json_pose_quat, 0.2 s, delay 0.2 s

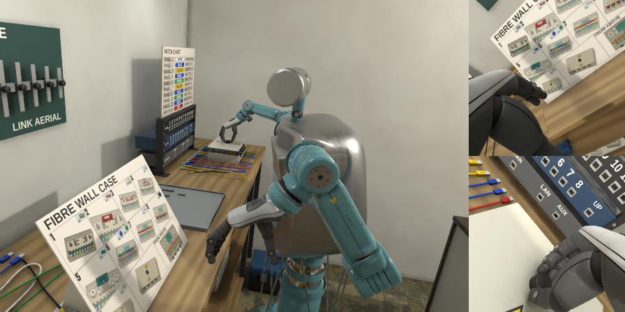R 348 -711 91, 1 0 -100, 100 3 1, 20, tips 15 29 124, 21 64 125, 4 64 126. L 271 541 199, 0 0 -100, -100 0 0, 96, tips 15 12 123, 21 -106 124, 4 -106 125. Base. Camera 305 1091 574, 0 -95 -30, -100 -3 8
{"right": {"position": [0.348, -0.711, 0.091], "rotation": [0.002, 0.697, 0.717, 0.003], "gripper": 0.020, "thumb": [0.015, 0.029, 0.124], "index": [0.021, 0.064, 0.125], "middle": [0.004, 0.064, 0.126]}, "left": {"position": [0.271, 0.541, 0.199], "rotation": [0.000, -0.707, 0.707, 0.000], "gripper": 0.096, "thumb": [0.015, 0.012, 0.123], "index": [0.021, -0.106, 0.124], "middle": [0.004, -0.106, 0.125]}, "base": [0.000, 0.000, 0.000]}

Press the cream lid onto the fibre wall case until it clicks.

{"right": {"position": [0.346, -0.716, 0.083], "rotation": [0.003, 0.698, 0.716, 0.000], "gripper": 0.005, "thumb": [0.016, 0.043, 0.121], "index": [0.020, 0.056, 0.123], "middle": [0.004, 0.059, 0.124]}, "base": [0.000, 0.000, 0.001]}
